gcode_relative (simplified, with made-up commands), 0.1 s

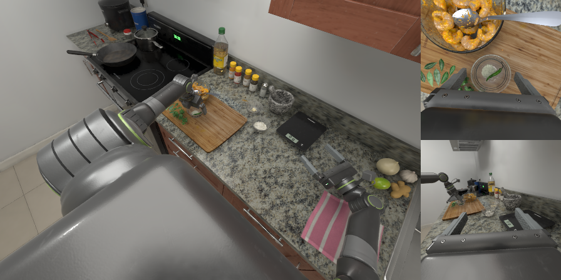R 626 24 1070, 35 94 0, 94 -35 0, 110. L 520 590 980, 33 10 -94, 28 -96 0, 110. Camera 108 55 1631, 41 42 -81, 71 -70 0

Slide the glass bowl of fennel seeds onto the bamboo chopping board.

T2 G91 G1 X-5.7 Y-1.7 Z16.8
